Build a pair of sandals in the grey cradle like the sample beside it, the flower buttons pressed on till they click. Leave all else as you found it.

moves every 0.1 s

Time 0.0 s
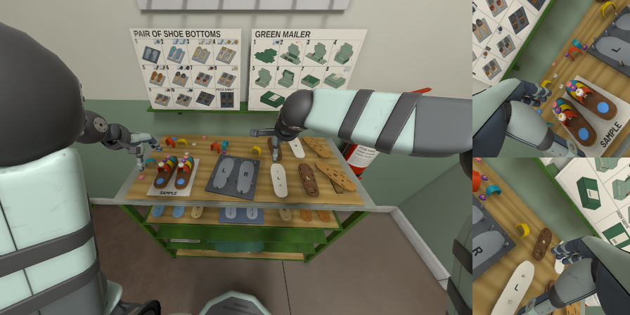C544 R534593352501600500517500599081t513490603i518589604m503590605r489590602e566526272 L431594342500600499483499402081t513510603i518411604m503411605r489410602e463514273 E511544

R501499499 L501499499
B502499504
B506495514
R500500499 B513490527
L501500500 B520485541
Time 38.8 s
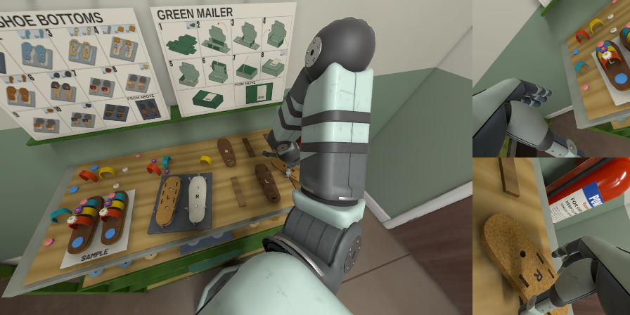C549 R561638349515598490564498576054t512494604i512584605m506536562r492534555e541525320 L370592244501600500567499425081t513510603i518411604m503411605r489410602e443512226 E459549

R502511499
R501506499t500504500i500495500
Rt500504500i500495500
Rt500505500i500494500
Ri500495500
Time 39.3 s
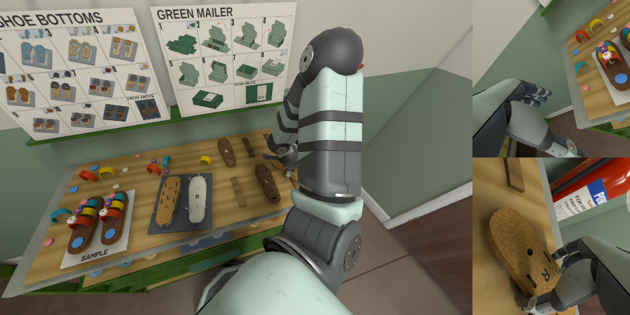C549 R562641349515598490564498576043t512500605i512575605m506536562r492534555e540528322 L370592244501600500567499425081t513510603i518411604m503411605r489410602e443512226 E459549

Rt500502500i500499500
Rt501507501i501492501m500500499
Rt500515501i501485500m500500497r500500498
R500493499t501521499i502478498
R499487500t501521499m500500497r500500497
R491481504501497500500m500500497
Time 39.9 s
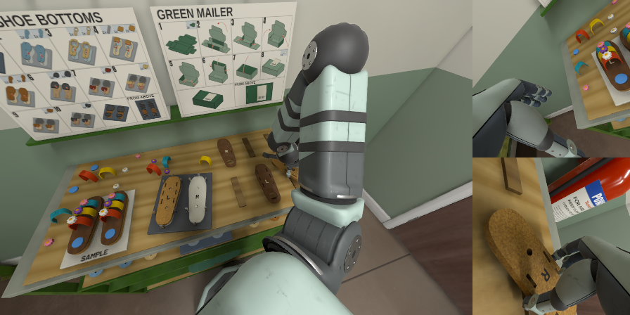C549 R561638349515598489564499576040t513502605i513573606m506536559r492534553e541526320 L370592244501600500566499425081t513510603i518411604m503411605r489410602e443512226 E459549

R481478511500493500500r500500498
R470482522500487500500m500500497r500500498
R462489529500481501500r500500498
R457494527500476501500
R454496520500473500500m500500498r500500498e495500499
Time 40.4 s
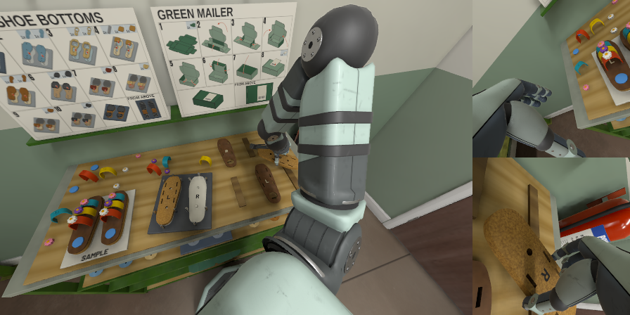C549 R545631361516598494541499591040t513502605i513573606m506537556r492534550e537521315 L370592244501600500567499425081t513510603i518411604m503411605r489410602e443512226 E459549

R453496512500472500500
R452495506500472501500
R450495502500472501500m500501498r500501498
R450496500500472501500
R451497496500471500500
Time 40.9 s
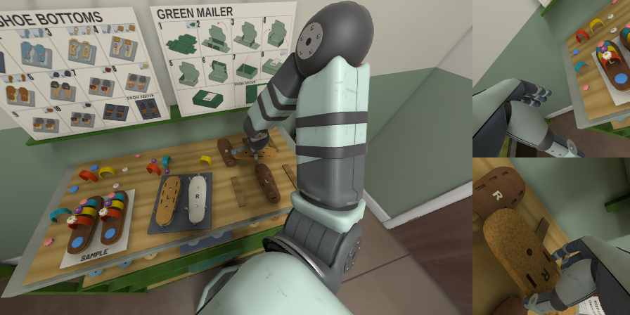C549 R521629365518598501496499600040t513502605i513573606m506537553r492534548e534520314 L370592244501600500567499425081t513510603i518411604m503411605r489410602e443512226 E459549

R452497492500472500500
R454496488500472501500r500501499
R456496486500472501500
R457496483500472501500
R459496480500472500500
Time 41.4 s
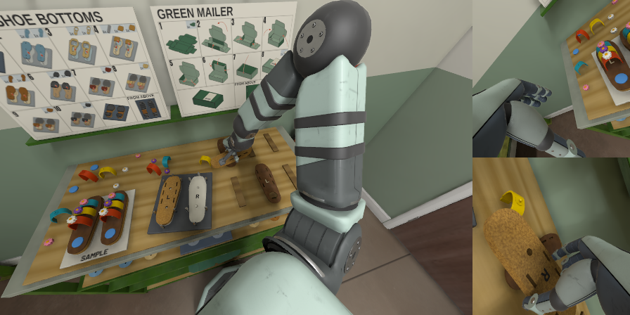C549 R494627359514598511443499582040t513502605i513573606m506538553r492536547e534520314 L370592244501600500567499425081t513510603i518411604m503411605r489410602e443512226 E459549

R461496478500471500500
R463496475500471501500
R467496473500472501500e504504506
R470496471500472500500e502504506
R473496468500472500500
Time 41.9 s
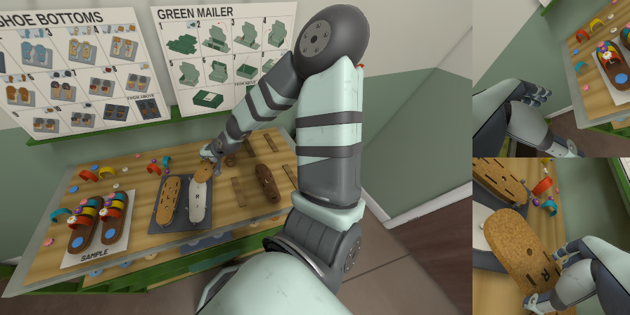C549 R475626346507598516409499542040t513502605i513573606m506538553r492536547e534521315 L370592244501600500566499425081t513510603i518411604m503411605r489410602e443512226 E459549

R476497466500472501500
R480497462500472501500
R485497460500474500500
R491500456500478500500
R496505455500483500500
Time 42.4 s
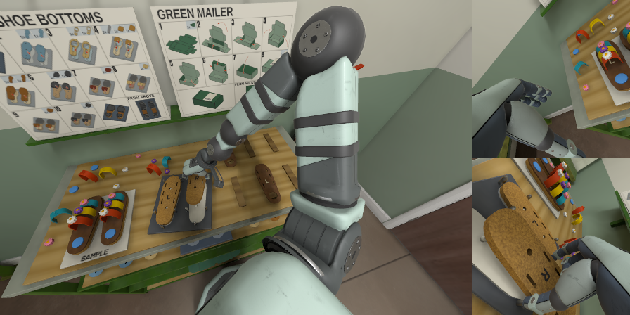C549 R465625326498598518400499495040t513502605i513573606m506538553r492536547e533522315 L370592244501600500567499425081t513510603i518411604m503411605r489410602e443512226 E459549

R499512469500491500500
R499516487500496500500
R499512497
hold
R501500500
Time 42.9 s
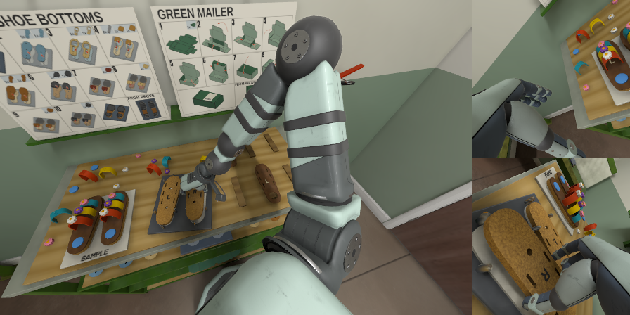C549 R464631317497598518401499486040t513502605i513573606m506538553r492536547e529524318 L370592244501600500566499425081t513510603i518411604m503411605r489410602e443512226 E459549

hold
hold
hold
R501503501500501501500
R501508501
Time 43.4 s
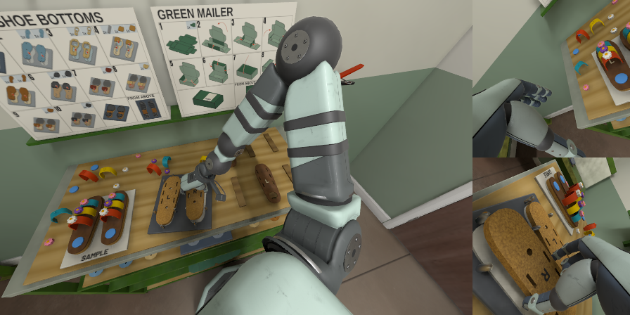C549 R464631318497598518401499486040t513502605i513573606m506538553r492536547e529525318 L370592244501600500567499425081t513510603i518411604m503411605r489410602e443512226 E459549

R501511500
R501512500
R501513499
R501513499
R502510500t502521499r500501500
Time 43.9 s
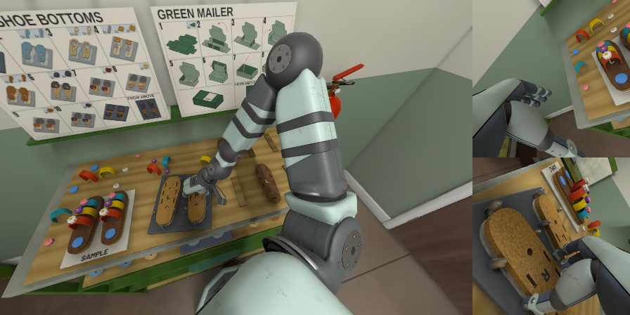C549 R465638318496598518401498487040t513502605i513573606m506538553r492536547e526530323 L370592244501600500567499425081t513510603i518411604m503411605r489410602e443512226 E459549

R503508500
hold
hold
hold
R501500500t502515500i501485499
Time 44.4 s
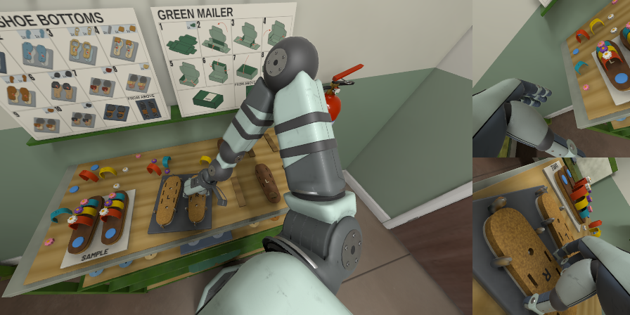C549 R465639318496598518401498487040t512503605i513573605m506538553r492537547e525531324 L370592244501600500566499425081t513510603i518411604m503411605r489410602e443512227 E459549

R500497500t501505500i500495500
R500497499t499500500i500501500
Rt499499500
Ri500501500
Rt500499500
Rt500498500i500503500
Rt500494500i500508500m500499503r500499502
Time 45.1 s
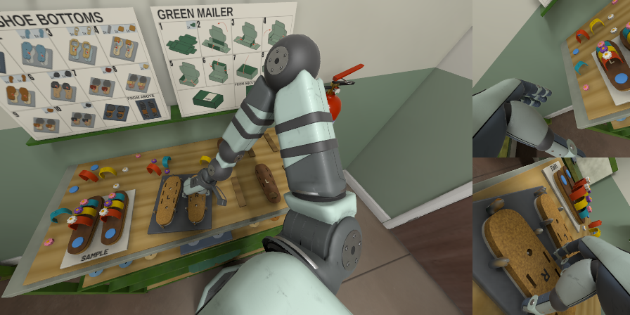C549 R465638318496598518401498487044t512500605i513575605m506538553r492537547e525530323 L370592244501600500567499425081t513510603i518411604m503411605r489410602e443512226 E459549

Rt500495500i500507500m500500505r500498505
Rt500498500i500504500m500500505r500498506
R501499500m500500505r500498506
R501493499m500500505r500499504
R501486500t500498500i500502500m500499504
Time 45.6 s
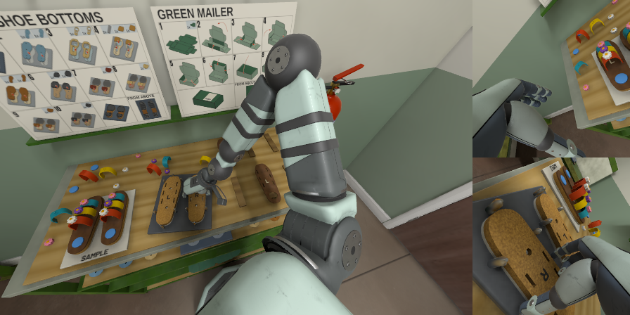C549 R465637318496598518401498487051t512496605i512583605m506537560r492534554e526529322 L370592244501600500566499425081t513510603i518411604m503411605r489410602e443512226 E459549

R505481509i500503500r500500502
R511480520499500500500r500500501
R521485532497499500500
R532493539497497500500
R543499535497497499500
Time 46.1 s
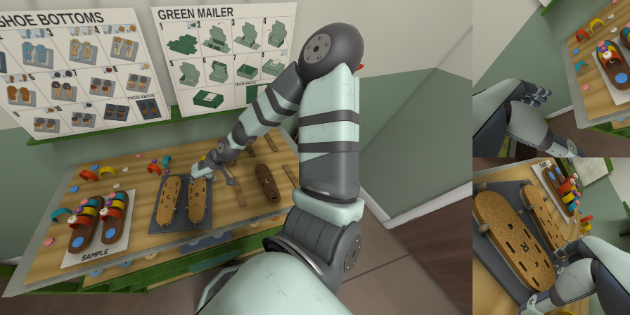C549 R473630331496599515401498485054t512494605i512584605m506536562r492534555e542527322 L370592244501600500566499425081t513510603i518411604m503411605r489410602e443512226 E459549

R551500526496497499500
R556500517496497499500
R557500510497497499500
R557500503497498499500t500499500e527496485
R558500499496498499500e510489483
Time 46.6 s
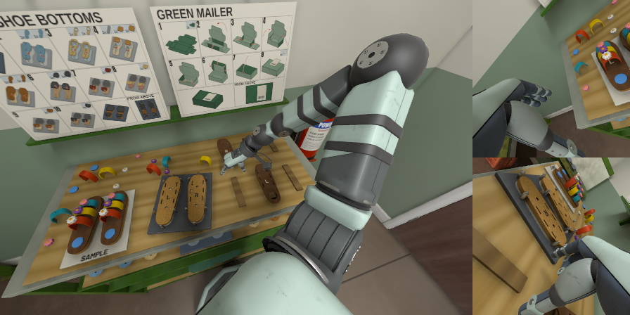C549 R501630339496600508402498480054t512494605i512584605m506536562r492534555e563529317 L370592244501600500566499425081t513510603i518411604m503411605r489410602e442512226 E459549

R558500496496497498500e496485485
R558501493496497498500e488487491
R553505494497497498500e484494502
R545510497497498499500e483503512
R529515499e485510518
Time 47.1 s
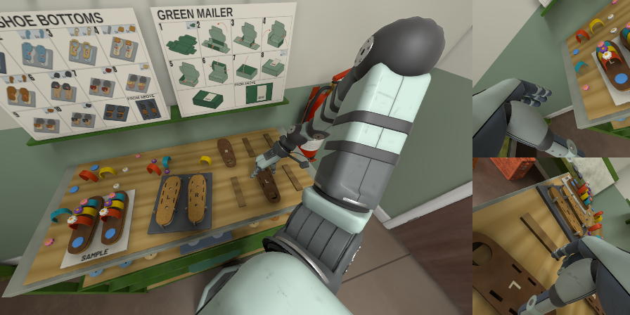C549 R529632338498600501403498475055t512493604i512584605m506536562r492534555e558524315 L370592244501600500566499425081t513510603i518411604m503411605r489410602e443512227 E459549

R512517500e487513518
R503512499500500499500e492509512
R500504499e496503505
hold
hold
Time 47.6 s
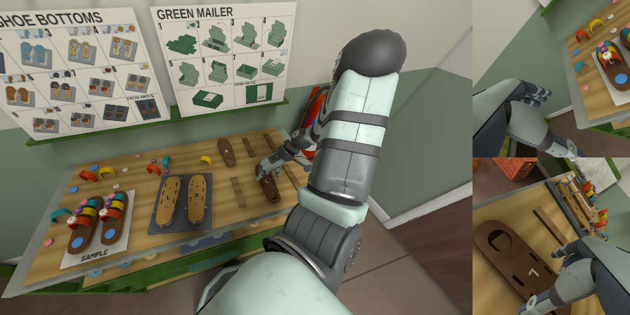C549 R532637338498600501403499475055t512493604i512584605m506536562r492534555e555528320 L370592244501600500566499425081t513510603i518411604m503411605r489410602e443512226 E459549

R499504498
R498509497t500502500i500499500
R499511498t500505500i500496500
R500510499t500505500i500497500
R500506498t500505500i500500499
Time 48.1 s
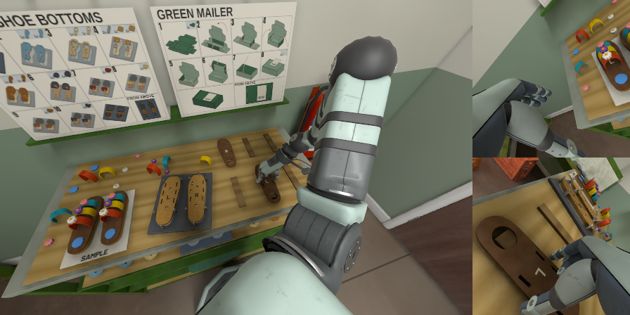C549 R532641337499600500403499475047t512497605i513578607m506536562r492534555e555531323 L370592244501600500566499425081t513510603i518411604m503411605r489410602e443512226 E459549

Rt500505500i500503499
Rt500505500i500503498
R500499499t500505500i500507498
Rt500502500i500506499
Rt500505501i500499500m500500499r500500499
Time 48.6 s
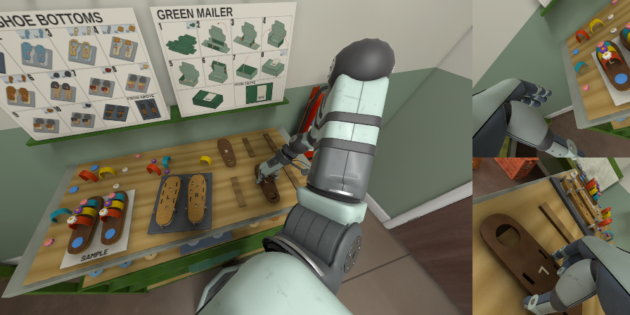C549 R532642337499600501403499475043t512503604i513580606m506536562r492534555e555531323 L370592244501600500567499425081t513510603i518411604m503411605r489410602e443512226 E459549

R500498499t500508501i500494501m500500497r500500497
R500493499
R498487498m500500497
R490480497m500500497r500500498
R479477496t501505500r500500498e480483488
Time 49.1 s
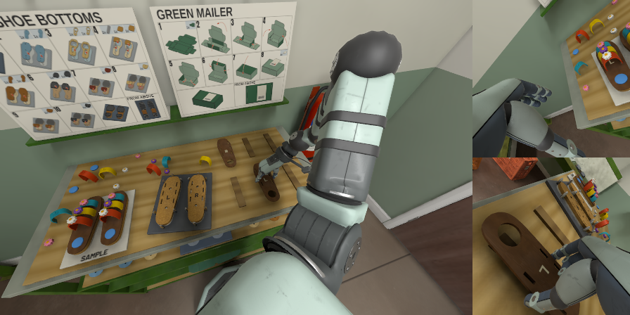C549 R530637337499600501403499475040t512505605i513579607m506536558r492534552e553528320 L370592244501600500567499425081t513510603i518411604m503411605r489410602e442512226 E459549

R461481497501502500500m500500497r500500498e468486492
R446488499500503500500r500500498e465491496
R438492499500504500500
R438494496500504500500t500505500m500500498r500501498
R439494491500504501500
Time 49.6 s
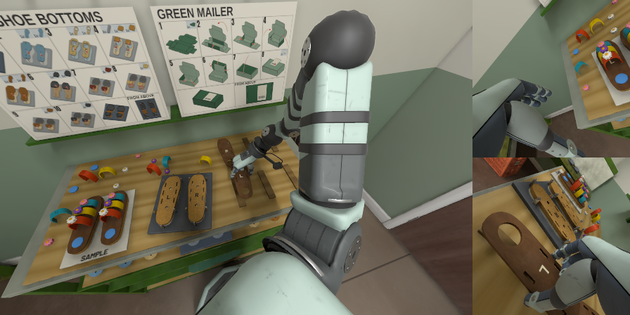C549 R503631336499600501402500480040t513506605i513579607m506536555r492534549e537522316 L370592244501600499566499425081t513510603i518411604m503411605r489410602e443512226 E459549

R440494485500504501500
R441493480500504501500m500501499r500501498
R443493476500504500500
R443494474500504500500
R443494476501504501500e467498481
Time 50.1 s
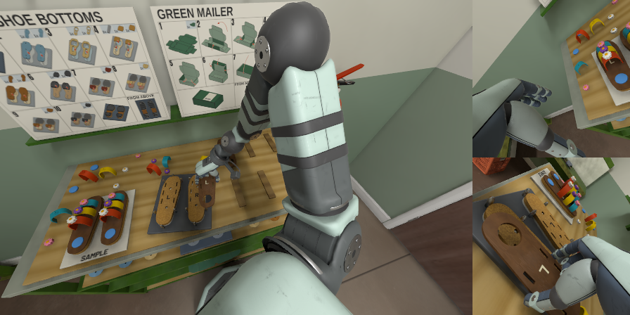C549 R472628326500600501401500487040t513506605i513579607m506537553r492535547e518520309 L370592244501600500567499425081t513510603i518411604m503411605r489410602e443512226 E459549

R442493480501504501500
R442494484500504501500
R445499486500504500500
R452504488500503500500
R470511493
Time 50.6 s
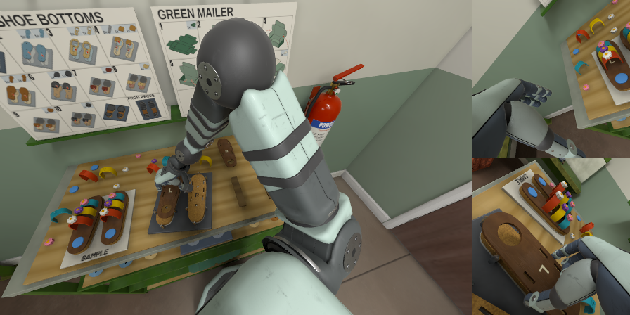C549 R443627317500600501400500494040t513506605i513579607m506537553r492535547e501523299 L370592244501600500567499425081t513510603i518411604m503411605r489410602e443512226 E459549

R488515497500501501500
R499511500
hold
hold
hold
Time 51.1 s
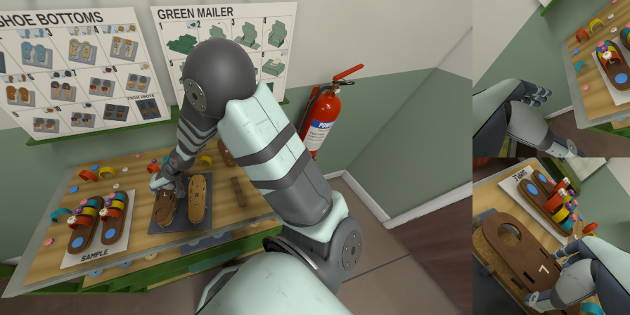C549 R439632317499600501400499495040t513506605i513579607m506537553r492535547e497526300 L370592244501600500566499425081t513510603i518411604m503411605r489410602e443512226 E459549

hold
hold
R502500500t499505500i501495501r500501500
R503500500
hold
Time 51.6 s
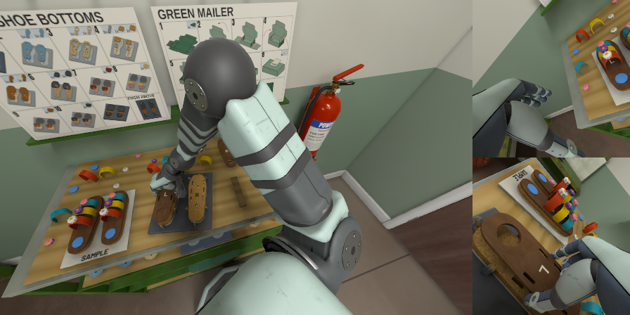C549 R440632317499600501400499495040t512506605i513579607m506537553r492536547e497526300 L370592244501600500566499425081t513510603i518411604m503411605r489410602e443512226 E459549

hold
hold
R502502500500501500500
R503506500501501500500
R503509499
R502510499t501504500i500496501
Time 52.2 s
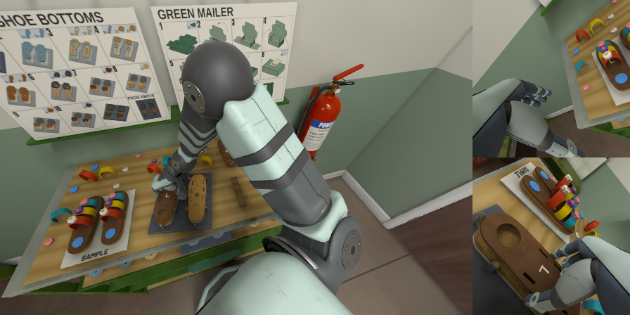C549 R440634317499600502400499496040t512506605i513579607m506537553r492536547e496528301 L370592244501600500567499425081t513510603i518411604m503411605r489410602e443512226 E459549

R501507500t500501500i500499500
R501503500500501500500t500499500i500501500
hold
R501499499500500500500t500499500
R501499500i500501500
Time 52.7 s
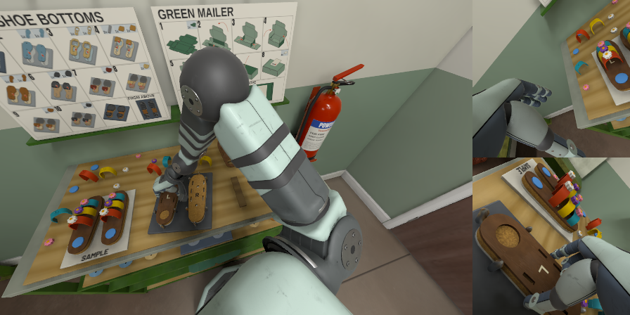C549 R440636317499600502400499496042t512504605i513580607m506537553r492536547e495529301 L370592244501600500566499425081t513510603i518411604m503411605r489410602e443512226 E459549

hold
hold
R501492499t500498500i500501500m500500501r500499501
R503484500t500493500i499503499m500499505r500499504
R513480506501499500500t500491500i499505499m500500505r500498505
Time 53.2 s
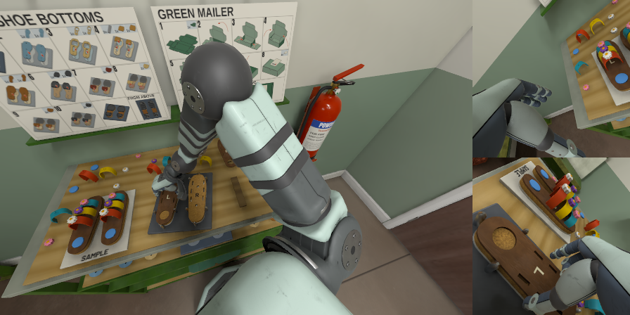C549 R440634317499600502400499496044t512503605i513581606m506537554r492536547e497527300 L370592244501600500566499425081t513510603i518411604m503411605r489410602e443512226 E459549

R526481514502498500500m500500505r500498506
R539487522504496500500t501496499m500500505r500499504
R548496529506494501500i500501500r500500503
R551501533507493501500r500500502
R549502535507494501500t500499500
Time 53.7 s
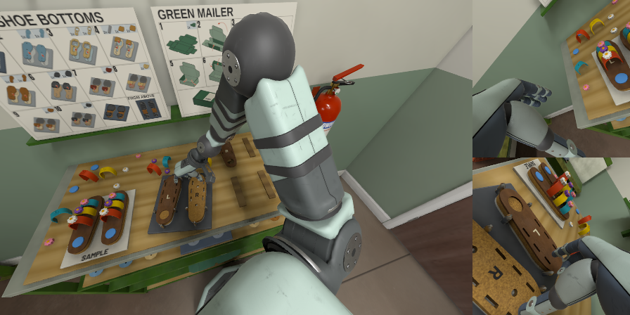C549 R460628330498599510401499488055t513494604i513586605m506536562r492534554e511522307 L370592244501600500566499425081t513510603i518411604m503411605r489410602e443512226 E459549

R546502538507494501500
R543502541507493501500
R539502545507493501500
R535502548507493501500
R531503550507494501500
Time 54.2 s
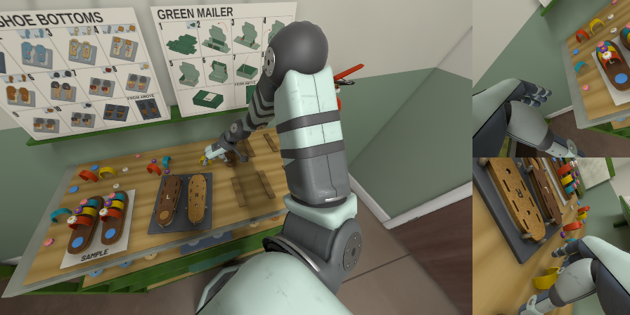C549 R481629353493597522403499476055t512493604i513585605m506536562r492534555e526526319 L370592244501600500566499425081t513510603i518411604m503411605r489410602e443512226 E459549

R528504551507494501500
R521509548506495501500
R514514542504496501500
R504515530
R498512518501499501500
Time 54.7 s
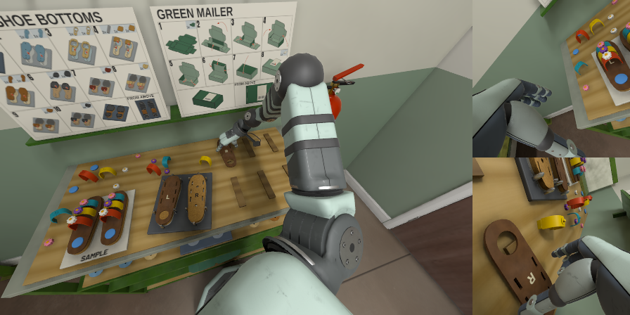C549 R490635377489595529405499468055t512493604i513585605m506536562r492534555e533540331 L370592244501600500566499425081t513510603i518411604m503411605r489410602e443512226 E459549

R497506507
R499501501
hold
hold
hold
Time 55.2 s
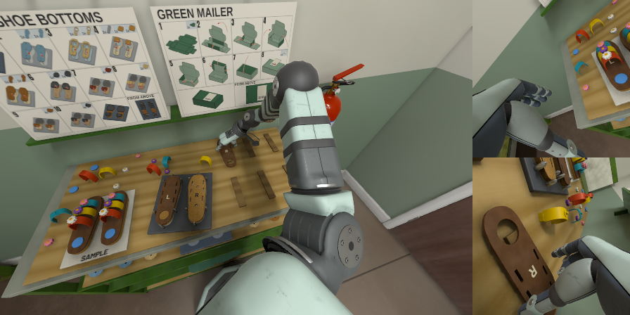C549 R489637379488595529405499467055t512493604i513585605m506536562r492534555e533543333 L370592244501600500567499425081t513510603i518411604m503411605r489410602e443512226 E459549

hold
R499499498
hold
R499499498
hold
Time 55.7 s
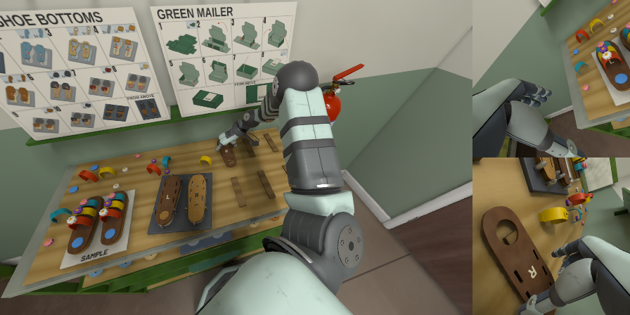C549 R489637379488595529405499468055t512493604i513585605m506536562r492534555e533542333 L370592244501600500566499425081t513510603i518411604m503411605r489410602e443512226 E459549

hold
hold
R500504498
R500508498501501500500t500502500i500499500
R500511498t500505500i500495500
R500510498i500496500
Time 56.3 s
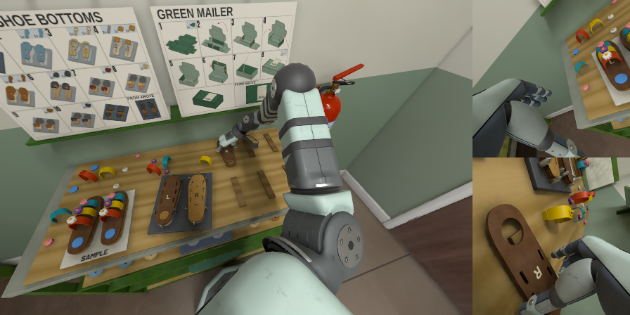C549 R488640379489595530405499468051t513495605i513582606m506536562r492534555e532544333 L370592244501600500567499425081t513510603i518411604m503411605r489410602e443512226 E459549

R500506499t500504500i500499499
Rt500504500i500502499
Rt500505500i500503498
Ri500507498
Rt500501500
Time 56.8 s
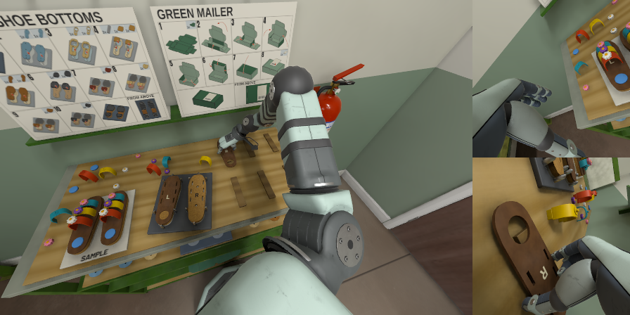C549 R488642379489595530405499468043t513501605i513578607m506536562r492534555e532545334 L370592244501600500567499425081t513510603i518411604m503411605r489410602e443512226 E459549

Rt500504501i500501500r500500499
R501498498t500508501i500495501m500500497r500500497
R501493497
R501486496
R502476490m500500497r500500498
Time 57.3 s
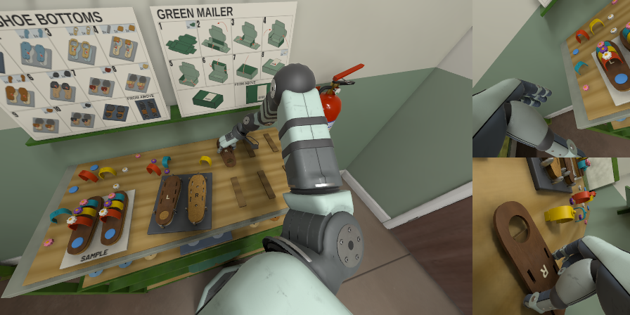C549 R489639378489595530405499468040t513505605i513579607m506537559r492534552e532543333 L370592244501600500566499425081t513510603i518411604m503411605r489410602e443512226 E459549

R502469483500501500500r500500498
R497467469500503500500m500500497r500500498
R490470456500504500500m500500497r500500498
R481481447500505500500i500495501r500500498
R474492444500506499500
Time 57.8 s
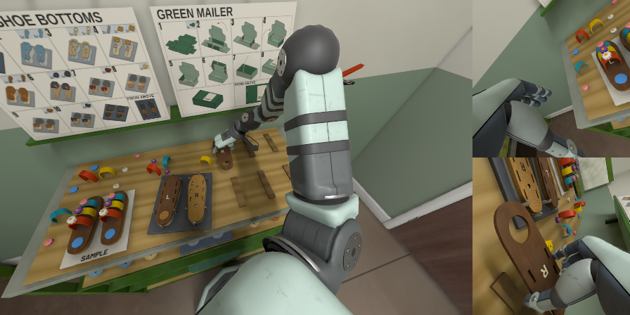C549 R485625361490595531403499474040t512505605i513579607m506537555r492534549e529526319 L370592244501600500567499425081t513510603i518411604m503411605r489410602e443512226 E459549

R469498445500505499500m500501498r500501498
R467499446499505500500
R467500446499505500500
R469500446500505500500
R476503448500504500500r500501499
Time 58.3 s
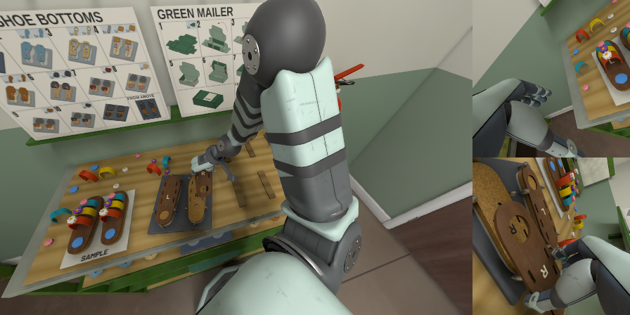C549 R469625332494595531401500484041t512505605i513579607m506538553r492535548e514517301 L370592244501600500567499425081t513510603i518411604m503411605r489410602e443512226 E459549

R485508453500503501500
R493514470500502501500
R498517487
R500513497
hold
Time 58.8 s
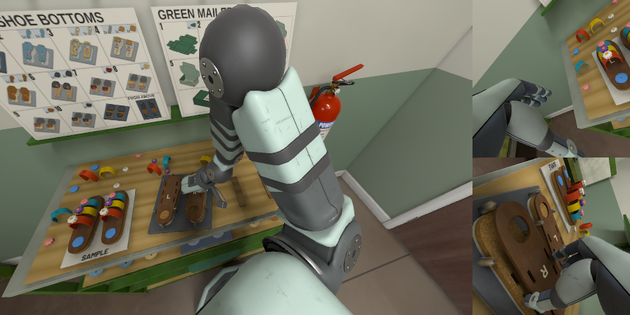C549 R465631319495595532401499487041t512505605i513579607m506538553r492536547e504520297 L370592244501600500567499425081t513510603i518411604m503411605r489410602e443512227 E459549

R502499500500500500500
R502498499
hold
R502502501
R503505502500501500500
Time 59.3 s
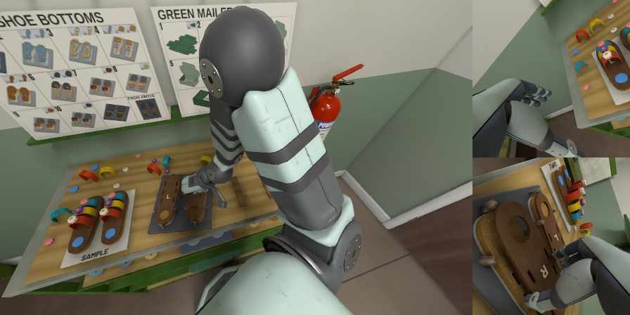C549 R465632319495595532401499487041t512505605i513579607m506538553r492536547e504520297 L370592244501600500567499425081t513510603i518411604m503411605r489410602e443512227 E459549

R503505501
R502503500
R502505499
R501508499t501504500i500497501
R501507499t500501500i500499500
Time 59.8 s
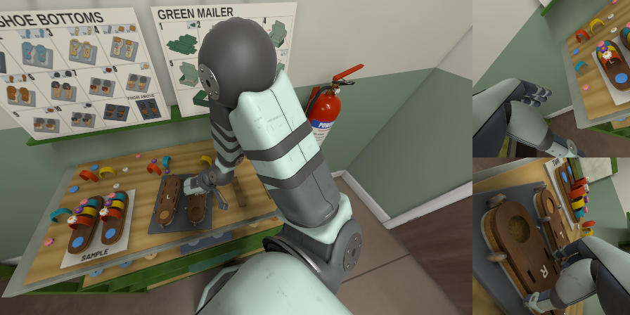C549 R466636319495595532401499488041t513504605i513579607m506538553r492536547e502523300 L370592244501600500567499425081t513510603i518411604m503411605r489410602e443512226 E459549

R501503500t500501500i500501500
R501501500t500501500i500501500
Ri500500501
hold
hold
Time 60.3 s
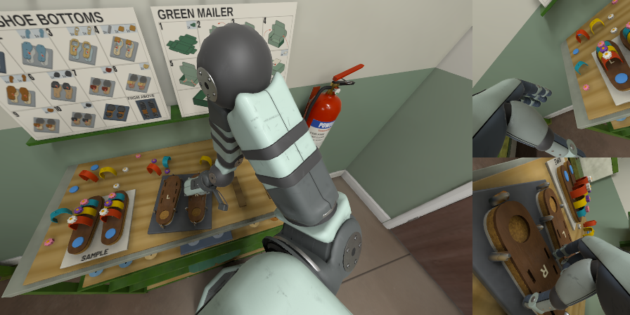C549 R466637319495595532401499488042t513504605i513579606m506538553r492536547e502524301 L370592244501600500567499425081t513510603i518411604m503411605r489410602e443512226 E459549

hold
hold
R502499500t499501500
Ri500498500
Rt499502500
hold
